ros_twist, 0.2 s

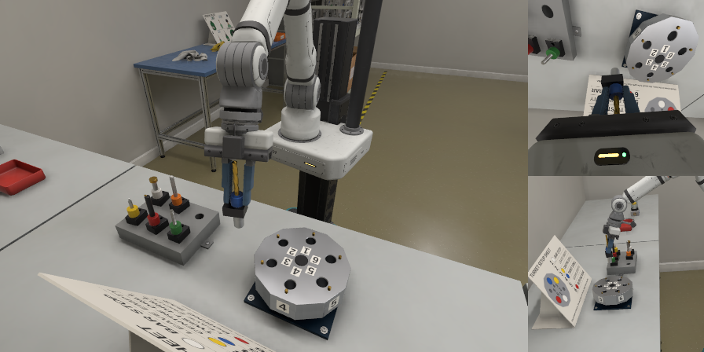R 644 218 204, 31 15 -94, -44 90 0, 24. Camera 943 513 529, -65 -51 -56, -61 79 -1

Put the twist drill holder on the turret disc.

twist: {linear: {x: 0.013, y: 0.096, z: -0.001}, angular: {x: -0.01, y: -0.01, z: 1.22}}
gripper: {position: 0.000}
